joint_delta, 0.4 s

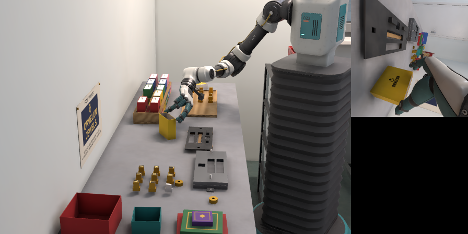R joints -2 37 102 49 -36 -79, 527 -398 88, 72 -37 -59, 47 88 1, 96, tips 15 -12 123, 23 105 124, 6 107 125, -10 40 66, -21 39 59. Torso joints 387. Base. Camera 2030 651 738, -78 -53 -34, -57 82 0

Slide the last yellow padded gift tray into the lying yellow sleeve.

R504494558388463718500t500500500i500500500r500500500l500500499 B500500500
